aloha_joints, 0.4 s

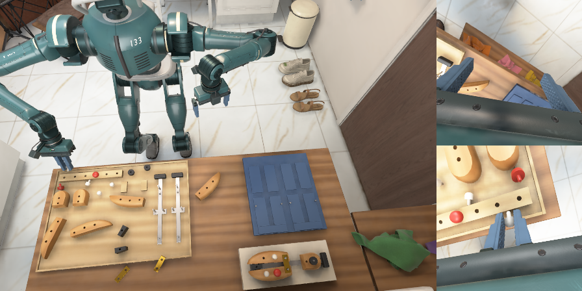R joints 85 66 -99 122 -120 65 66, 460 -264 819, 42 3 -91, -3 -100 -5, 16. L joints 108 80 -85 128 -73 106 -107, 317 322 981, -1 0 -100, -38 92 0, 110. Torso joints 305. Base. Camera 884 302 1756, -46 4 -89, 6 100 2
[1.881, 1.396, -1.490, 2.232, -1.277, 1.842, -1.871, 1.00, 1.491, 1.156, -1.735, 2.122, -2.103, 1.133, 1.148, 0.14, 0.305, 0.000, 0.000, 0.000]

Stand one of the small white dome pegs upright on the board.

[1.884, 1.394, -1.488, 2.229, -1.273, 1.846, -1.871, 1.00, 1.572, 1.030, -1.727, 1.851, -1.668, 1.273, 0.941, 0.00, 0.303, 0.000, 0.000, 0.000]
